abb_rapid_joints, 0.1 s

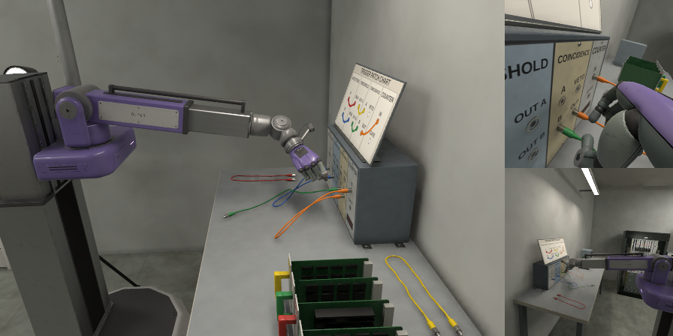R joints 2 81 179 -54 -54 110, 830 -144 113, 50 -11 -86, 14 -97 21, 3, tips 16 31 104, 18 64 105, 7 34 74, -8 29 68, -17 30 60. Torso joints 704. Base. Camera 628 -1193 589, -2 93 -37, 100 0 -5
MoveAbsJ [1.6,80.6,179.5,-54.1,-54.0,109.8], vmax, fine, tool0;
g_MoveTo 3.3;
Set_thumb [15.6,30.7,104.3];
Set_index [18.1,64.1,105.4];
Set_middle [6.9,33.8,73.8];
Set_ring [-8.0,28.9,68.2];
Set_little [-17.4,30.1,59.8];
Set_torso [704.0];
Set_base [0.0,0.0,0.0];

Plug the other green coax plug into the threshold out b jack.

MoveAbsJ [2.9,80.3,128.3,-55.9,-45.0,98.5], vmax, fine, tool0;
g_MoveTo 6.2;
Set_thumb [16.7,29.2,104.2];
Set_index [17.9,66.2,105.5];
Set_middle [5.9,35.3,83.7];
Set_ring [-8.4,31.4,75.1];
Set_little [-17.4,31.8,66.4];
Set_base [-0.1,0.0,0.0];
